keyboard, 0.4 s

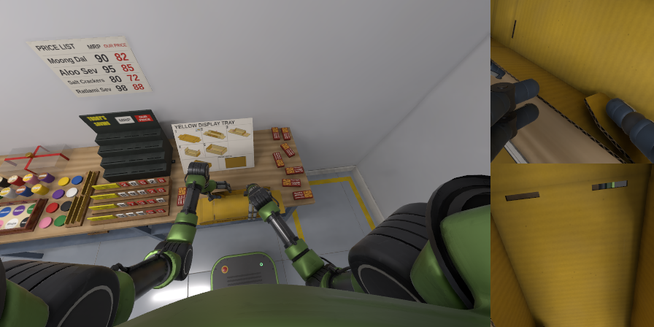R 22 900 320, -14 99 -1, 11 0 -99, 126, tips 0 -88 137, 12 86 139, -12 85 140. L -112 885 365, 61 79 5, -73 59 -34, 56, tips 0 38 145, 12 -36 147, -12 -36 147. Base. Camera 945, 0 85 53, 100 0 0

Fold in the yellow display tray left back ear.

R> index 0 2 0 L> d1 w1 x2
